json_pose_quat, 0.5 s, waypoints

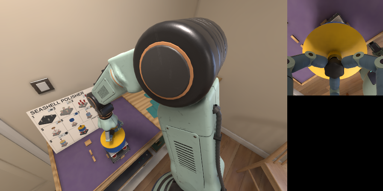R 382 77 1047, 0 1 -100, -92 -39 0, 27, tips 0 -22 132, 18 10 132, -19 10 133. Base. Camera 34 154 1571, 58 -50 -64, -65 -76 0
{"arm": {"position": [0.382, 0.077, 1.047], "rotation": [0.002, -0.833, 0.553, 0.004], "gripper": 0.027, "thumb": [0.000, -0.022, 0.132], "index": [0.018, 0.010, 0.132], "middle": [-0.019, 0.010, 0.133]}, "base": [0.000, 0.000, 0.000]}

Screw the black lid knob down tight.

{"arm": {"position": [0.382, 0.077, 1.046], "rotation": [0.001, -0.966, 0.258, 0.004], "gripper": 0.035, "thumb": [0.000, -0.027, 0.132], "index": [0.021, 0.011, 0.132], "middle": [-0.023, 0.012, 0.133]}}
